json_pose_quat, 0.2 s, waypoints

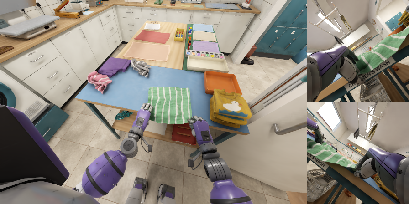R 395 -121 14, 73 23 -64, 61 20 77, 0, tips 13 38 125, 21 48 125, 4 49 125, -13 47 122. L 411 100 -10, 74 -6 -67, -67 6 -74, 55, tips 15 -12 124, 21 -81 125, 4 -81 125, -13 -82 122. Base. Camera 121 16 500, 58 13 -80, 21 -98 0
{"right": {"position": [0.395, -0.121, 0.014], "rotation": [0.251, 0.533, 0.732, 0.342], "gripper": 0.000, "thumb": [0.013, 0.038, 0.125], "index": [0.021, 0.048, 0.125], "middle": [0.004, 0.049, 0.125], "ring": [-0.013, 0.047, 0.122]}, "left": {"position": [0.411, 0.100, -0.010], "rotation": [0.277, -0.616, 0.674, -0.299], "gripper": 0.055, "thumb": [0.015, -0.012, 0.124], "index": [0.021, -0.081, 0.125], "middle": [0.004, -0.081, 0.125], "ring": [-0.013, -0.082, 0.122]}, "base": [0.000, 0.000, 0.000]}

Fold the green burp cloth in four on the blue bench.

{"right": {"position": [0.395, -0.122, 0.014], "thumb": [0.015, 0.048, 0.122], "index": [0.021, 0.043, 0.123], "middle": [0.004, 0.045, 0.124]}, "left": {"position": [0.408, 0.102, -0.002], "gripper": 0.043, "thumb": [0.015, -0.018, 0.124], "index": [0.021, -0.077, 0.125], "middle": [0.004, -0.077, 0.125], "ring": [-0.013, -0.077, 0.122]}}
